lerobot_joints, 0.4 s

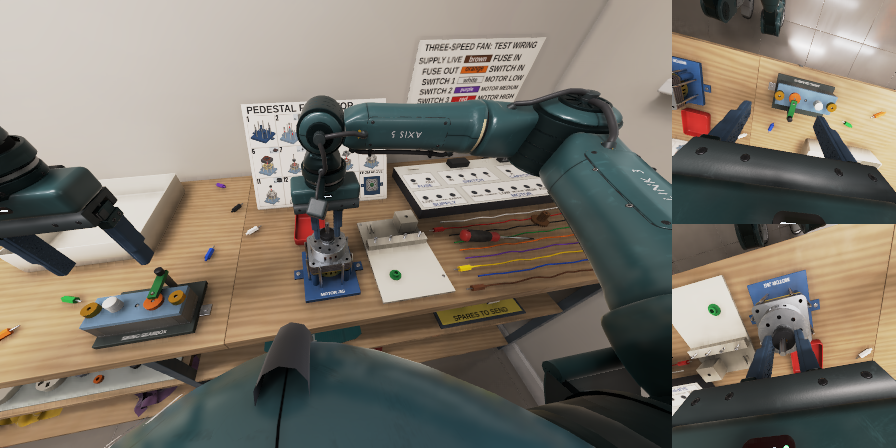R joints 96 24 -91 103 -84 90 -101, 417 -47 144, 0 -1 -100, 0 100 0, 29. L joints 108 68 -84 127 110 -103 62, 333 260 231, 1 -1 -100, -1 100 -1, 88. Torso joints 382. Base. Head -10 45. Camera 110 -13 472, 70 -12 -71, -17 -99 0
{"right_j1.pos": 96.4, "right_j2.pos": 23.9, "right_j3.pos": -91.1, "right_j4.pos": 102.9, "right_j5.pos": -84.2, "right_j6.pos": 90.4, "right_j7.pos": -100.8, "right_grip.pos": 26, "left_j1.pos": 108.4, "left_j2.pos": 67.8, "left_j3.pos": -84.3, "left_j4.pos": 126.7, "left_j5.pos": 109.5, "left_j6.pos": -103.2, "left_j7.pos": 62.1, "left_grip.pos": 80, "t1.pos": 382.0, "forward.pos": 0.0, "left.pos": 0.0, "turn_left.pos": 0.0, "pan.pos": -9.5, "tilt.pos": 45.0}

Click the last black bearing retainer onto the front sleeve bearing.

{"right_j1.pos": 96.0, "right_j2.pos": 23.9, "right_j3.pos": -91.4, "right_j4.pos": 103.0, "right_j5.pos": -84.6, "right_j6.pos": 90.0, "right_j7.pos": -100.8, "right_grip.pos": 0, "left_j1.pos": 108.4, "left_j2.pos": 67.8, "left_j3.pos": -84.3, "left_j4.pos": 126.7, "left_j5.pos": 109.5, "left_j6.pos": -103.2, "left_j7.pos": 62.1, "left_grip.pos": 80, "t1.pos": 382.0, "forward.pos": -0.2, "left.pos": -0.1, "turn_left.pos": 0.0, "pan.pos": -9.4, "tilt.pos": 45.0}
